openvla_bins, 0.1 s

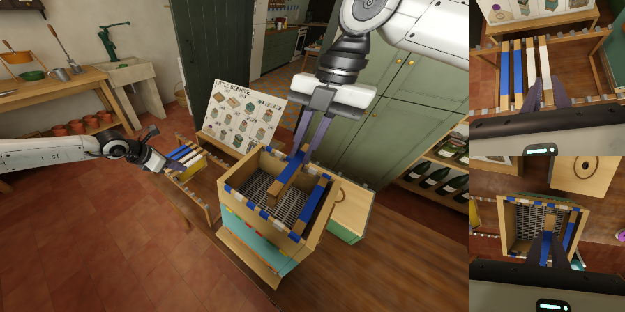R 158 -2 373, -9 79 61, 77 44 -46, 19. L -217 43 630, 37 28 89, 77 44 -46, 25. Base. Camera 649, 0 -72 -69

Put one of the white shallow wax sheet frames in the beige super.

128 137 136 129 129 127 0 128 131 131 128 129 129 0 128 128 128
